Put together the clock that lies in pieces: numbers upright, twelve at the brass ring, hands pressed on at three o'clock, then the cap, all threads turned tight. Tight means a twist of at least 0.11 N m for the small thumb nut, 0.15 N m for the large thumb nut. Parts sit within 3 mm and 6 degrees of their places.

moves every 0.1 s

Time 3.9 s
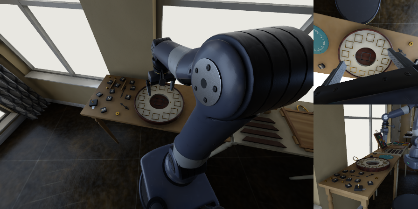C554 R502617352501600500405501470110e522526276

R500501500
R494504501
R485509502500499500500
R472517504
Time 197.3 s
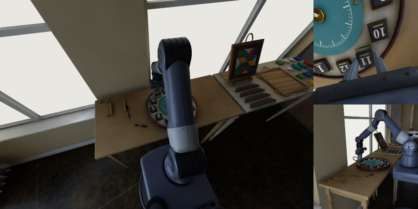C554 R504670400500600500405501470039e516554338

R501506500
R502509499500501500500
R502510499
R501510500
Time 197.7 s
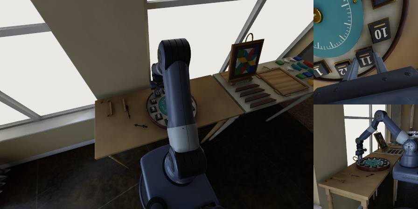C554 R505674400500600500404501471039e516556340

R501508500
R500505500
R500503499
hold
hold
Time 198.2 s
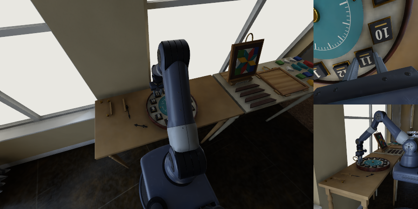C554 R505675400500600500404501471039e516557341

R500501500500500500510
hold
hold
hold
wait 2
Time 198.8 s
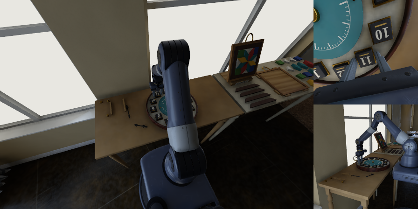C554 R504675400500600500404501471049e516557341

R500495499
R498489499
R486487498
R472488497
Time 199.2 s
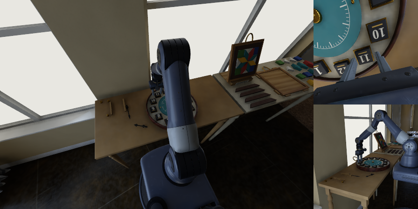C554 R502671399500600500404500471049e515555339

R455493495
R443498494500500500485
R438503493
R437505493
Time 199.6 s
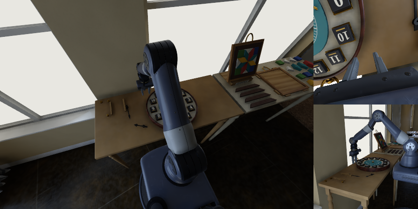C554 R482670397501600500404501471039e503557337

R436506494500499501500
R436506493
R436506493
R438506494
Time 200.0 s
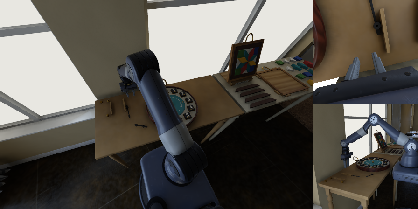C554 R451672395501600500405501470034e488565336

R437506494
R437505493
R437505494
R442506496
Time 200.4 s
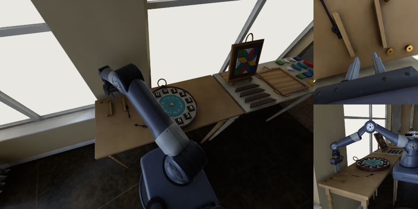C554 R423674392501600501405501470034e474579335

R454505498
R468503499
R485501500
hold
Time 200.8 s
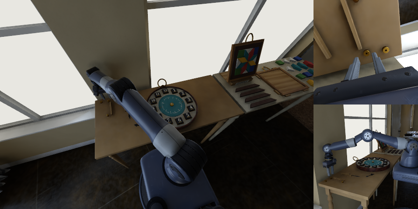C554 R408676392501600501404501470034e466593334

hold
hold
hold
hold
R501500501
